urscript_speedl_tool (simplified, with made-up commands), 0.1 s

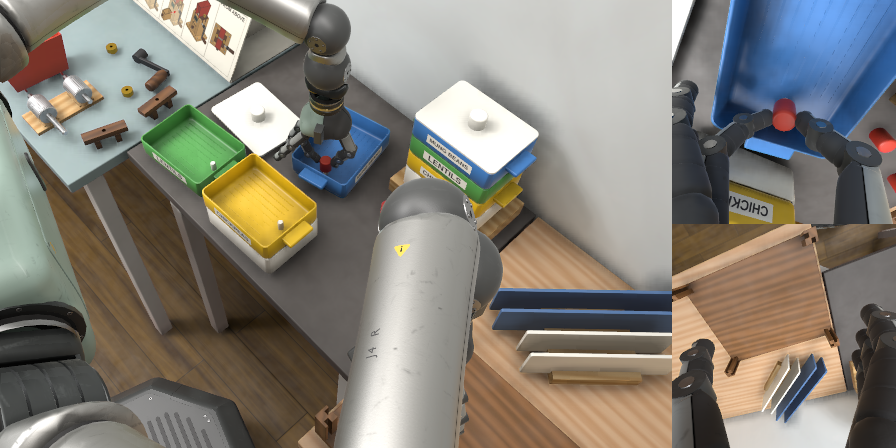R 116 725 274, 0 100 0, -47 0 88, 126, tips 0 -75 145, 23 74 147, 0 74 147, -23 74 147. L 3 971 782, 0 100 -1, 96 0 -28, 17, tips 0 19 144, 23 -80 144, 0 -16 146, -23 -89 140. Base. Camera 1028, 2 84 55, 100 -2 0

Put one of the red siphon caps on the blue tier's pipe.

right: speedl(in_tool([0.000, 0.000, 0.000, 0.00, 0.00, 0.00]), a=5)
right: rq_move(0)
right: set_thumb([0.000, 0.000, 0.000])
right: set_index([0.000, 0.000, 0.000])
right: set_middle([0.000, 0.000, 0.000])
right: set_ring([0.000, 0.000, 0.000])
left: speedl(in_tool([0.001, -0.001, 0.020, 0.00, 0.00, 0.00]), a=5)
left: rq_move(250)
left: set_thumb([0.000, 0.000, 0.000])
left: set_index([0.000, 0.000, 0.000])
left: set_middle([0.000, 0.000, 0.000])
left: set_ring([0.000, 0.000, 0.000])
set_base([0.000, 0.000, 0.00])
